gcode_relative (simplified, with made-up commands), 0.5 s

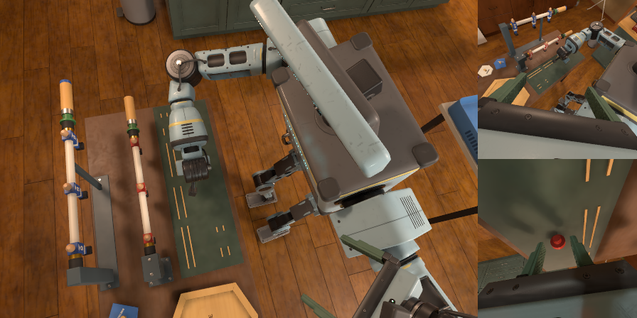R 401 -157 44, -3 -48 -88, 100 -7 1, 47. L 253 293 557, 37 -65 -66, -83 -55 8, 110. Base. Camera 445 239 1075, -19 -32 -93, -95 31 9

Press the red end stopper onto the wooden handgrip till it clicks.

T1 G91 G1 X-3.5 Y-37.6 Z16.2 A35.2 B-2.0 C-0.4 S46.6
